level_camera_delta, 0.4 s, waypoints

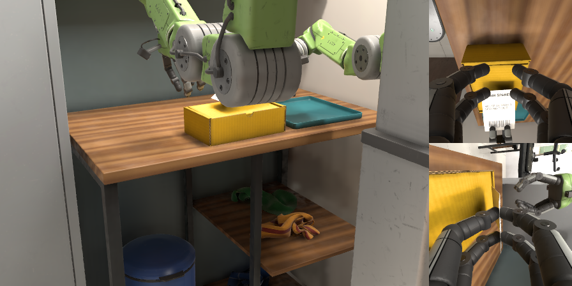R 86 239 1260, -81 34 -47, -30 -94 -17, 0, tips 19 -6 146, 18 5 146, -18 6 146, -18 -6 145. L -65 243 1172, 25 94 24, -49 -9 87, 28, tips 19 22 146, 18 -22 147, -18 -22 147, -18 22 146. Base. Camera 1183, 0 32 95, 100 1 0

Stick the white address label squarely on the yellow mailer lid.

R496502496t500510495i500485492m500486493r500514493 L500500500500500500501t500500500i500500500m500499500r500500500 B499499500
